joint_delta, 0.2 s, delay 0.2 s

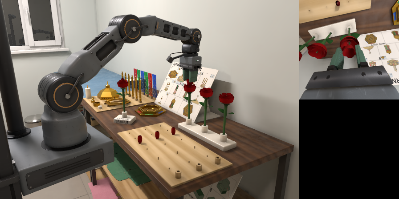R joints 0 47 56 0 77 9, 650 -2 252, 0 0 -100, 15 99 0, 34. Torso joints 586. Base. Camera -167 -760 476, 58 76 -28, 79 -61 -2

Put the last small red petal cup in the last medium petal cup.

R500505522500472500495 B500500500
